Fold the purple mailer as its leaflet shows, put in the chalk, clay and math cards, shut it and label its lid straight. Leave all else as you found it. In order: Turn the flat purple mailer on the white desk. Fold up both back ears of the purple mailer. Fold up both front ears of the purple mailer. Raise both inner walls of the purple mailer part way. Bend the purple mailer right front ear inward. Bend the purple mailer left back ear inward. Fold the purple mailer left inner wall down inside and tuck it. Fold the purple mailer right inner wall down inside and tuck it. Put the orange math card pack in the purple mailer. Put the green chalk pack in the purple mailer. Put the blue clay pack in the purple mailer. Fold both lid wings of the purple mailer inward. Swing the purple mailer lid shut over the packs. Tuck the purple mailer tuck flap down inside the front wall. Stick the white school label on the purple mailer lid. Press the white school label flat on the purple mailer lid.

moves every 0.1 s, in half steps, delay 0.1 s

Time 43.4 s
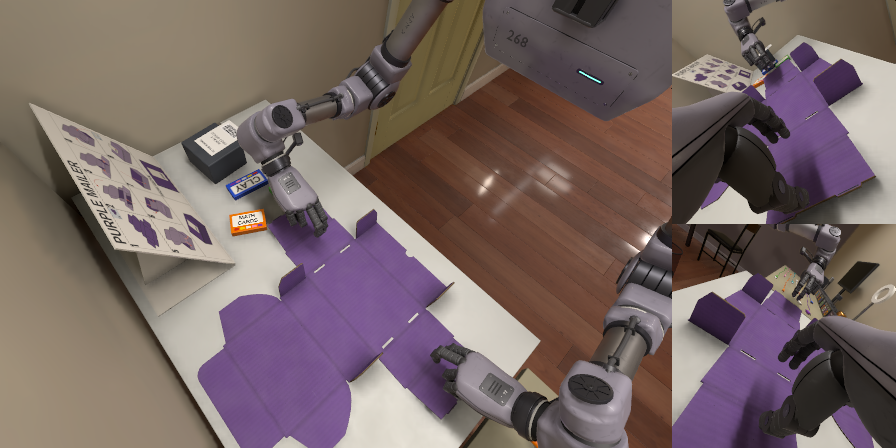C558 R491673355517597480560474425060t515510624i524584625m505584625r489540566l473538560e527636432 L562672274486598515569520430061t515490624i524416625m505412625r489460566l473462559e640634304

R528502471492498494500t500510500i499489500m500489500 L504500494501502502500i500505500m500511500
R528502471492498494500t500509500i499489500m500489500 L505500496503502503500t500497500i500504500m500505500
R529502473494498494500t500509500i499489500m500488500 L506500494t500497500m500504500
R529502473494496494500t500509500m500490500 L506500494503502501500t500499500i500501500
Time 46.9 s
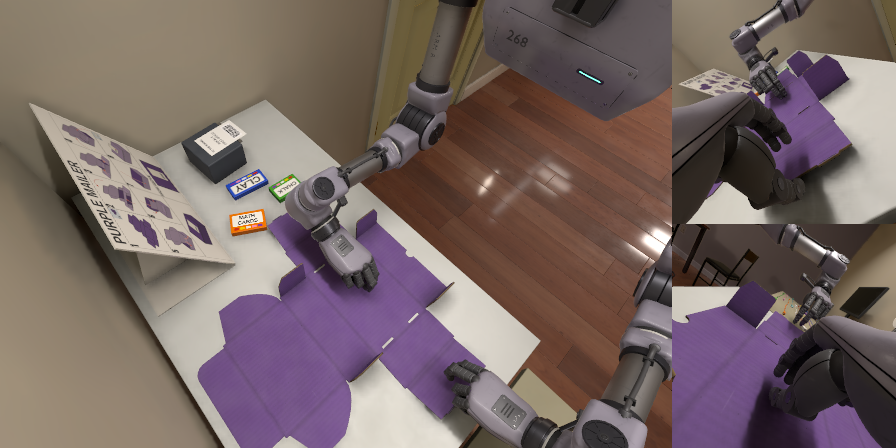C558 R521684325528591471563459434012t516535623i522563625m505562625r489540566l473538560e552639402 L566678270480595523563531429043t515482624i523424625m505424625r489460566l473462560e642631298

Rt496482503 L498522507
L496522508t500499500i500501500m500501500
Rt496481503 L492516509503500503500t500496500i500504500m500504500
Rt495480502 L487510513509500508500
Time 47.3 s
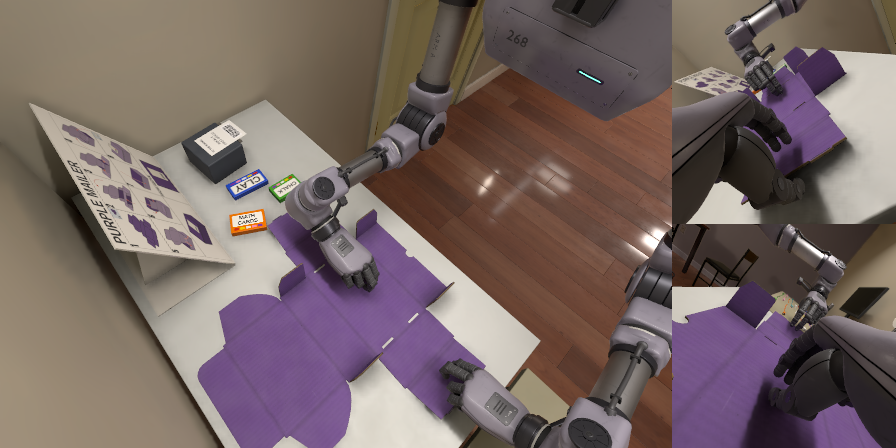C558 R521684325528591471563459434013t516534624i522563625m505562625r489540566l473538560e552639401 L565683271479595523563531429042t515482624i523424625m505425625r489460566l473462560e640633300

Rt495480502 L488504515510500509500t500496500i500504500m500504500
Rt495479502 L491500511510500509500t500496500i500504500m500504500
Rt495479503 L496494506509500508500t500501500i500504500m500504500
Rt495479503 L500484500508500506500t500502500i500504500m500504500
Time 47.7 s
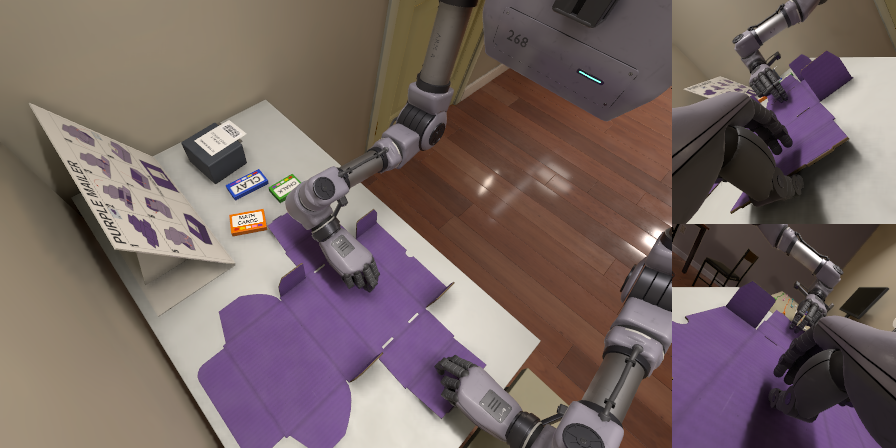C558 R522684325529591471563459434014t516534623i522563625m505562625r489540566l473538560e552639401 L563683274473591530560540431033t515478624i523430625m505430625r489460566l473462560e638633300

Rt495478503 L503478501508500506500i500504500m500504500
L501478502506500506500i500504500m500504500
L501480502i500504500m500504500
Rt494477502 L499480503503500501500i500504500m500504500
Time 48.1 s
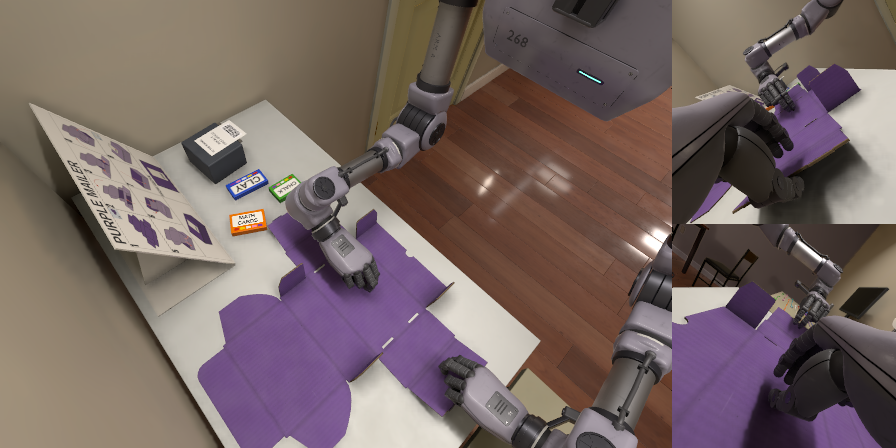C558 R522684325529591471563459434014t516533624i522563625m505562625r489540566l473538560e552639401 L563679274469589535558546433031t515480624i522435625m505435625r489460566l473462560e640632299

L498480505i500504500m500504500
L496480506i500504500m500504500
Rt494476502 L496484506497500499500i500504500m500504500
L496486506i500504500m500504500
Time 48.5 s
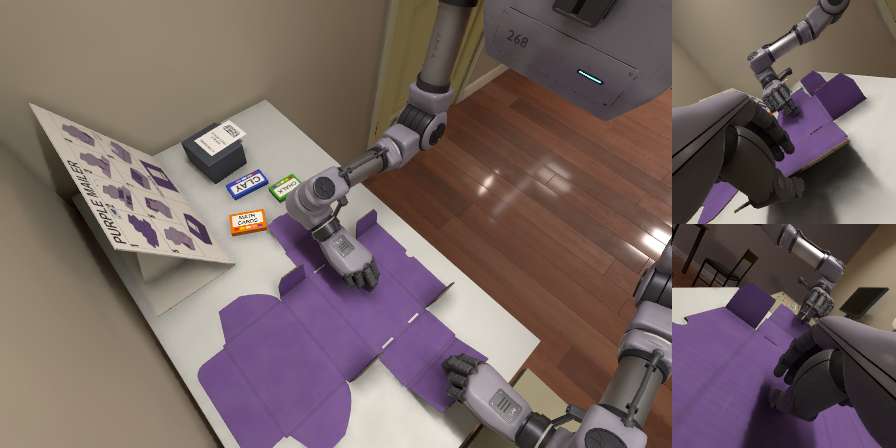C558 R522684325529591471563459434014t515533624i522563625m505562625r489540566l473538560e552639401 L562675275469588535558547434026t515480624i522439625m505439625r489460566l473462560e642631298

L496492506i500504500m500505500
Li500504500m500505500
Rt494476502 L500500500i500504500m500505500
Li500504500m500505500
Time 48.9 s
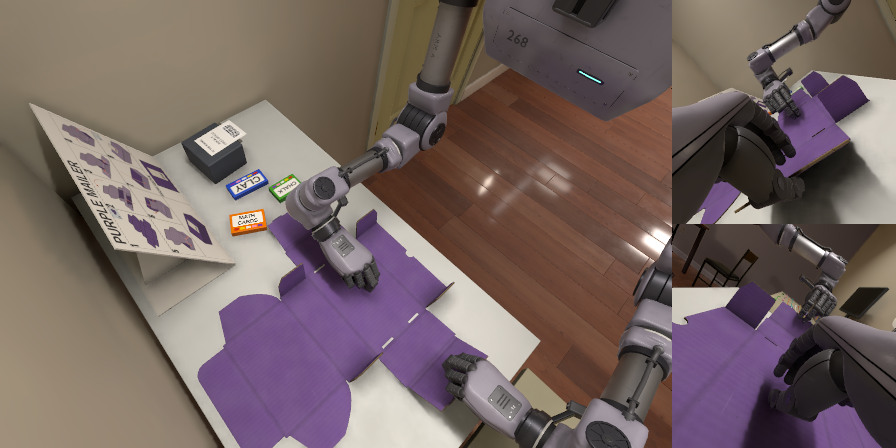C558 R522684325529591471563459434014t515533624i522563625m505562625r489540566l473538560e552639401 L561673276470589534559546433021t515481624i521444625m505445625r489460566l473462560e642632299

Li500505500
Rt494475502 Lt500495500i500500499m500500499l500500499
Lt500490499i500501499m500501499r500500498l500500498
Lt501485498i500503498m500503498r500500497l500500497
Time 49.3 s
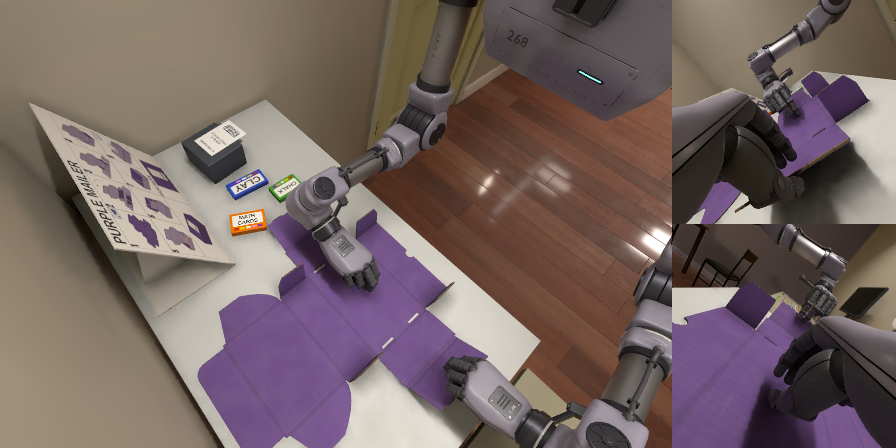C558 R522684325529591471563459434014t515533624i522563625m505562625r489540566l473538560e552639401 L561673276470589534559546433016t515479624i521448625m505449625r489460566l473462560e642631299

Lt501483496i500505498m500506497r500500497
Li500505498r500500497l500500498
Lt501488497i499506499m500506498r500500497l500500498
L499500503497500499500m500506498r500500497l500500498
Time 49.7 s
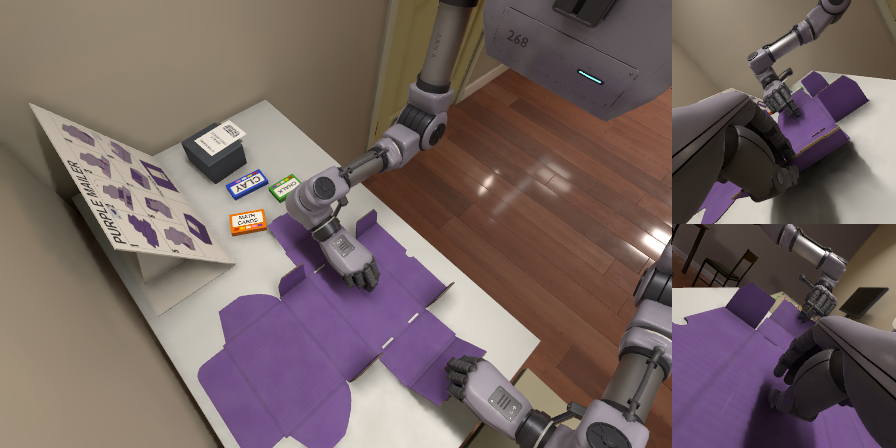C558 R522684325529591471563459434015t515533624i522563625m505562625r489540566l473538560e552639401 L562673275470589534559546433000t515467622i521451623m505452623r489460563l473462557e642631299

L494496508494500494500i499506499m500507498r500500497l500500498
L489492517487500487500t501488497i499507498m500508497r500499497l500500498
Rt494475501 L484490522482500483500t501486496l500499498
L480490528478500480500t502485496m500507497r500499497l500499498
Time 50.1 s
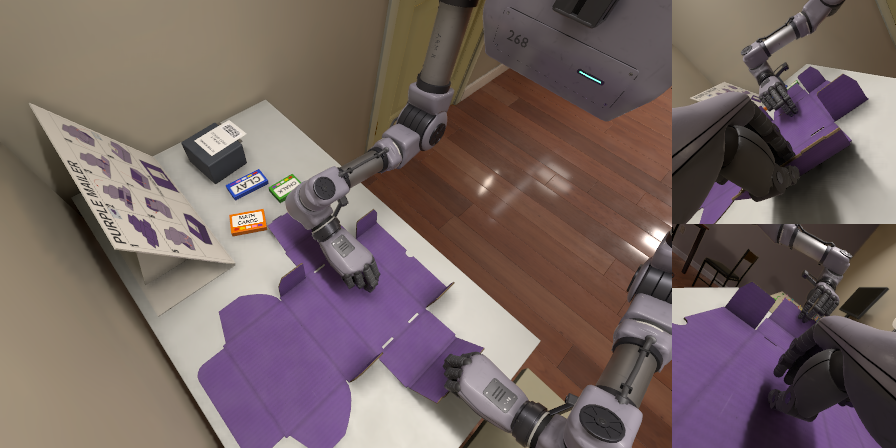C558 R522684325529591471563459434015t516532624i522563625m505562625r489540566l473538560e552639401 L560672277475593528561537430000t515468623i520454624m505454624r488459559l473462554e641633301

L475492532475500477500t502484495r500499498l500499498
Rt493476502 L472496535475500477500
L471502538476500479500
L467510541475500477500m500507496r500499499l500499499
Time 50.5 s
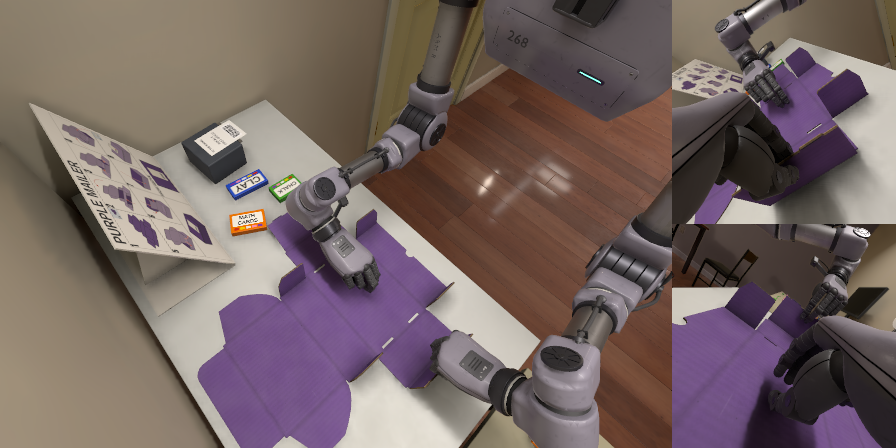C558 R522684324529591471563459434016t516531623i522563625m505562625r489540566l473538560e553639401 L556671283491599510565514426000t515467623i520454624m505454624r488458557l473461552e631638312

L464516544475500477500
Rt493477502 L462514545478500480500
L475488532494500496500t503486496i499507497m500508495
L489458517513500513500
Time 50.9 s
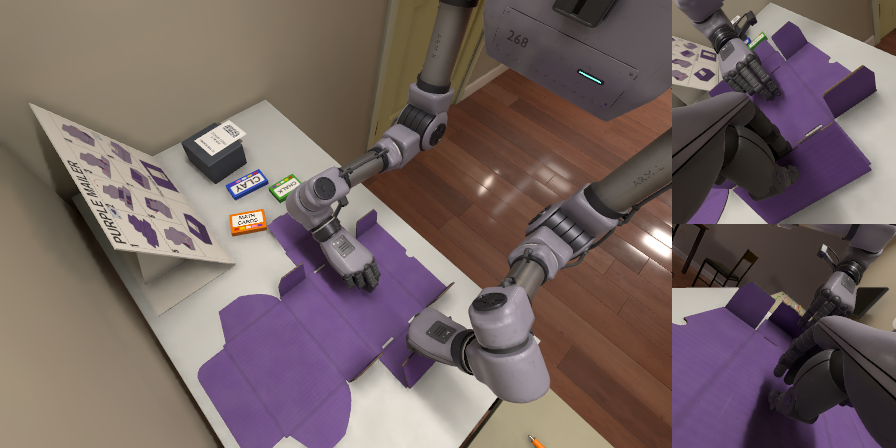C558 R522684325529591471563459434015t515532623i522563625m505562625r489540566l473538560e553639401 L549673290505600495566493425000t515468623i520452625m505454625r488457556l472460551e610639332

L493448511520500516500
L487448517520500516500
Rt494478502 L481452525518500515500
Rt494479502 L484458522515502514500
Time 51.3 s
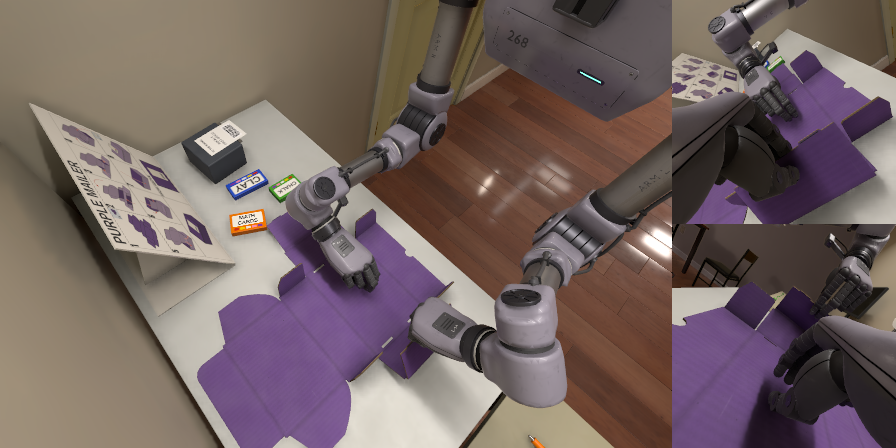C558 R522684325529591471563459434016t515531624i522563625m505562625r489540566l473538560e553639401 L546662293494600506566508426001t515468623i521451625m505454625r488457556l472460551e612639328

L516488486512502511500
Rt494479503 L548516450511500507500t502489497i499508497m500506496
L548522450508500506500t500497499i500502499m500502499
Rt494479503 L529516473t500501500i500497501m500499500
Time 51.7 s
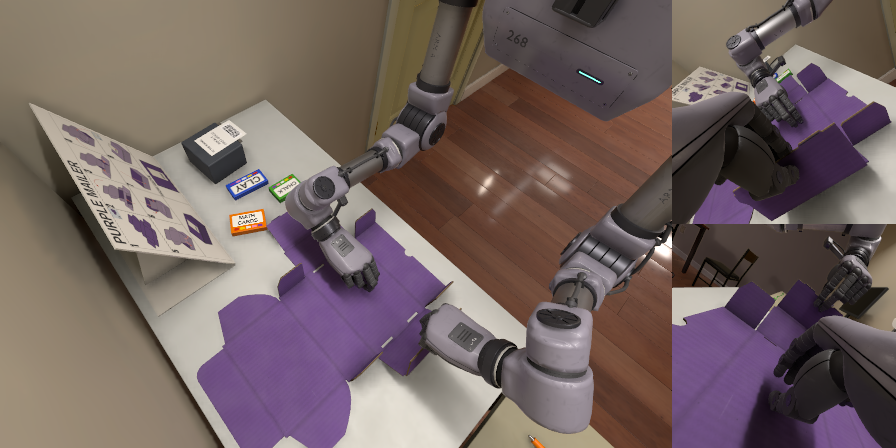C558 R522684325528591471563459434016t515531624i522563625m505562625r489540566l473538560e552639401 L551660288489598513565518426000t515468623i520454624m505454625r488457556l472460551e622639318

L516512486t500501500i500495501
Rt495479501 L514512487503500501500t500501500i501492503m500498500
Rt495479501 L514512487i500495501m500498500
L514508487501500502500t500503500i501492502m500497500
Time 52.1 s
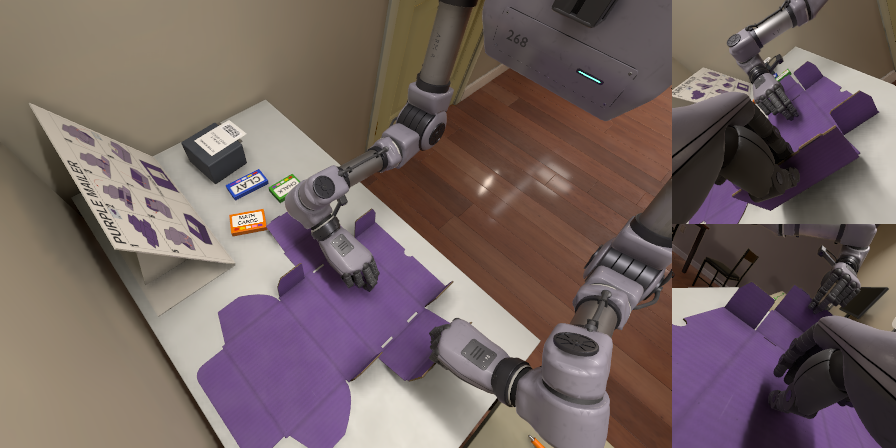C558 R521684325528591471563459434015t515532625i522563625m505562625r489540566l473538560e552639401 L554663285487598515565520426003t514470624i521451625m505452625r488457556l472460551e630638311

L514488487503500503500t500506500i501492500m500491500r500501503l500501502
L513464487506500506500t501509500i502484500m500485500r500501505l500501504
L512452485506500506500t501508501i501485500m500485500r500501506l501502505
L512456485506500504500t500504501i501487500m500488501r500501506l500501505
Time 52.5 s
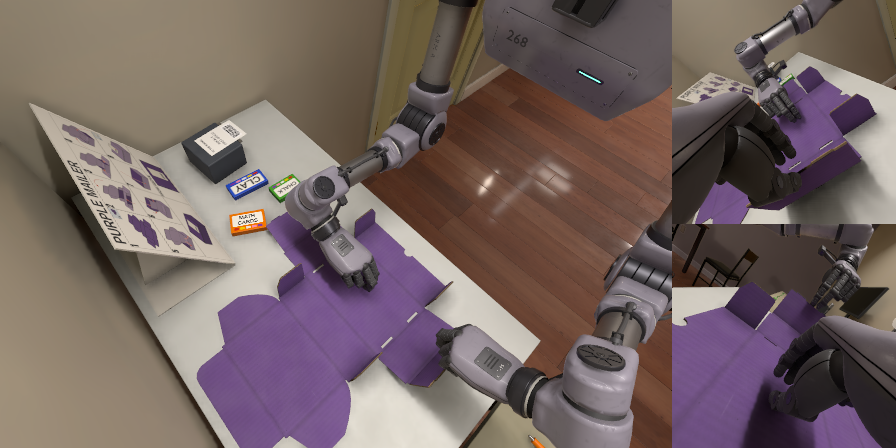C558 R521684325528591471563459434015t514532624i522563625m505562625r489540566l473538560e552639401 L557658282484597518564524427021t515477624i521441625m505441625r488458559l473461554e635636306

Rt496480501 L508474491505500502500i501494500r500501505l500501504
L504492499t500498500r500501504l500500503
Rt496480502 Lm500499500
Lt500497500l500500501
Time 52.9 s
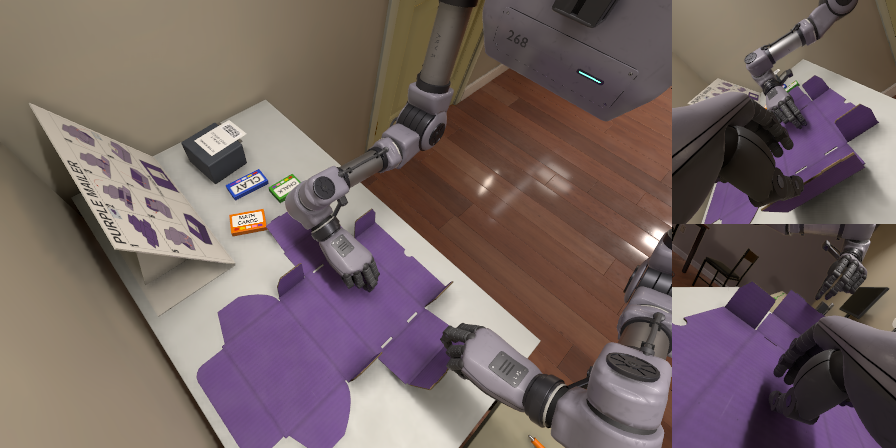C558 R521684325528591471563459434016t514531623i522563625m505562625r489540566l473538560e552639401 L558653280482596521563527428031t515479624i522432625m505433626r489459565l473462559e640633300

Rt497481503 L502500499t500497500
Lt500497500
R501504504497500499500 L493500511503500503500t500497500i500504500m500504500
R499484509494500494500 L480500528509500508500t500495500i500505500m500505500
R481464524497500497500t498477501i500505500m500506500 L466500550515502514500t500495500
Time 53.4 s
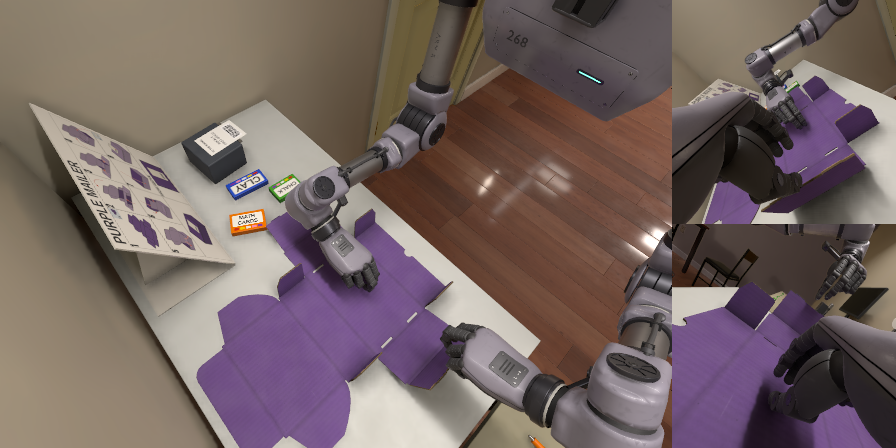C558 R522683325528591470563459434017t514530624i522563625m505562625r489540566l473538560e552640402 L558653281481596522563528428027t515475624i522433625m505433625r489460566l473462559e640633301

R452450544506502504500t500481498i501509500m500509500 L454500564518502517500t500495500
R435448558510504509500t502499498i501511500m500512500 L449504568518502517500t500497499i500502499m500502499
R431460564510504509500t503507499i501509500m500509500 L450514565518502515500t501493498i500504499m500504498r500500498l500500498
R430474568506504506500t502511499 L454530562515502512500t500501500i500499500m500501500r500501500l500500501
